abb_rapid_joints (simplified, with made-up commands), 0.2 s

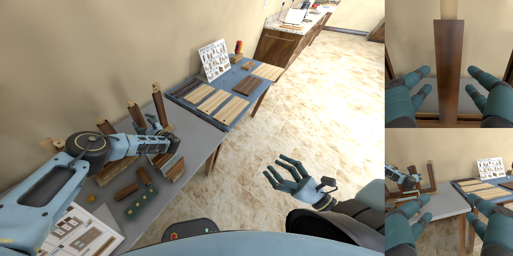R joints -44 119 -57 130 -102 -95 -107, 272 -341 1020, 89 44 -9, 44 -90 -7, 60, tips 19 -38 131, 19 38 131, -19 38 131, -19 -38 131. L joints 74 4 -125 65 12 -103 -139, 620 176 969, 75 66 -2, 66 -75 0, 61, tips 19 38 131, 19 -38 131, -19 -39 131, -19 38 131. Torso joints 770. Base. Camera 129 -14 1466, 63 -10 -77, -16 -99 0
T_ROB_R: MoveAbsJ [-44.3,119.5,-56.6,130.2,-102.4,-94.5,-107.3], v10, fine, tool0;
T_ROB_R: g_MoveTo 60.0;
T_ROB_R: Set_thumb [19.0,-38.1,130.7];
T_ROB_R: Set_index [18.6,38.0,130.9];
T_ROB_R: Set_middle [-18.6,38.4,131.1];
T_ROB_R: Set_ring [-18.6,-38.1,130.9];
T_ROB_L: MoveAbsJ [74.0,4.2,-125.4,64.6,11.6,-102.5,-139.0], v10, fine, tool0;
T_ROB_L: g_MoveTo 60.6;
T_ROB_L: Set_thumb [18.7,38.5,131.1];
T_ROB_L: Set_index [18.6,-38.3,130.8];
T_ROB_L: Set_middle [-18.6,-38.5,130.9];
T_ROB_L: Set_ring [-18.6,37.9,130.7];
Set_torso [770.1];
Set_base [0.0,0.0,0.0];

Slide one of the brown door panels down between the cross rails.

T_ROB_R: g_MoveTo 60.3;
T_ROB_R: Set_thumb [18.9,-38.7,131.4];
T_ROB_R: Set_index [18.6,38.1,130.9];
T_ROB_R: Set_middle [-18.6,39.1,131.0];
T_ROB_R: Set_ring [-18.6,-38.8,130.8];
T_ROB_L: MoveAbsJ [74.3,4.6,-120.7,70.9,14.4,-106.4,-136.7], v150, fine, tool0;
T_ROB_L: g_MoveTo 60.3;
T_ROB_L: Set_thumb [18.7,38.7,131.1];
T_ROB_L: Set_index [18.6,-37.9,130.8];
T_ROB_L: Set_middle [-18.6,-38.6,130.9];
T_ROB_L: Set_ring [-18.6,39.0,130.7];
Set_base [0.1,0.2,0.0];
